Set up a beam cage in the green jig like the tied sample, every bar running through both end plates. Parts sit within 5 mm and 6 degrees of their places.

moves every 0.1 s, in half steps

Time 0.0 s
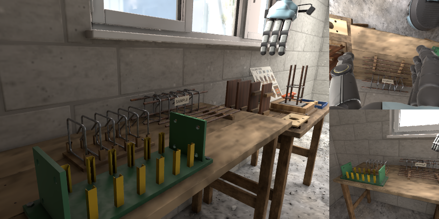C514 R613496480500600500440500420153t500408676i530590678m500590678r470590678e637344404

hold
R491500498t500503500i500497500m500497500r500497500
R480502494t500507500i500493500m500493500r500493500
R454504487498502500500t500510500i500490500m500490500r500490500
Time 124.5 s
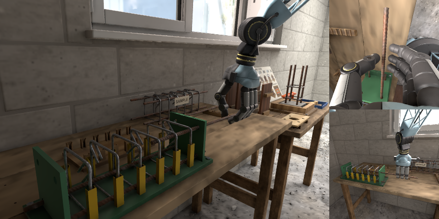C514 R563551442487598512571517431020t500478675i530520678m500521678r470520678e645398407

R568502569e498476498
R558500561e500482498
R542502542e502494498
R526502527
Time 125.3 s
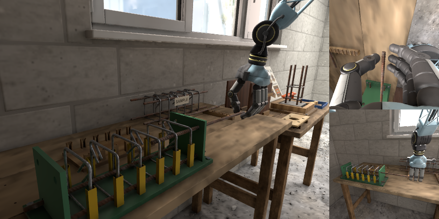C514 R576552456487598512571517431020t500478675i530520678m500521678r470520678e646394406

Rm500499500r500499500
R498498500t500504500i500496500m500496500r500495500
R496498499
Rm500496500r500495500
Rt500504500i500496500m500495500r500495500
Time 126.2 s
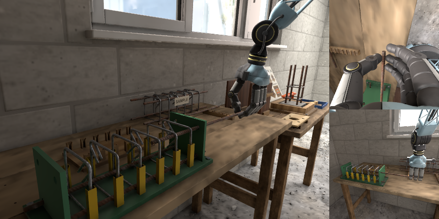C514 R576551456487598512571517431007t500483676i530513678m500513678r470513679e645394406

Rt500499500i500496500
Ri500496500
Ri500496500
Rt500509497i500497499m500494498r500496499
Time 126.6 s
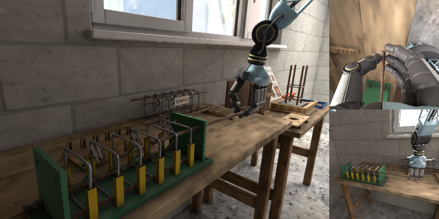C514 R576551456487598512571517431009t500481676i530509678m500513678r470514678e645394406

Rt500518492i500493496m500489496r500491497
Rt500525488i500490495m500485494r500487495
R498500498t500522489
R490498492m500483493r500486495
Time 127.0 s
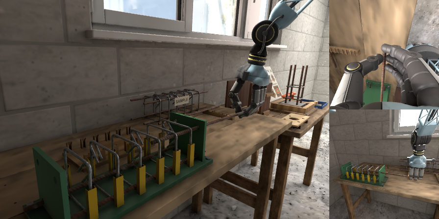C514 R576552456487598512571517432004t500487674i530500673m500513679r470513678e645394406

R479496480i500497499m500482492r500485494
R469496468
R460496457m500481492e498506502
R448496448e500514502
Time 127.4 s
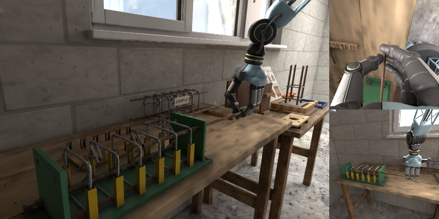C514 R572551451487598512571517432003t500487674i530497673m500513679r470513678e645394407

R438498442e499520504
R433500435e493530508
R431500433e495534507
R430502431e490540510
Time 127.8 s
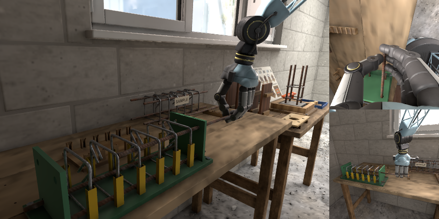C514 R558550438487598512571518432003t500487674i530497672m500513679r470513678e644399408

R428502431e486542513
R426504432e481546516
R431504433e481546516
R443504445t500518492r500483493e481540514
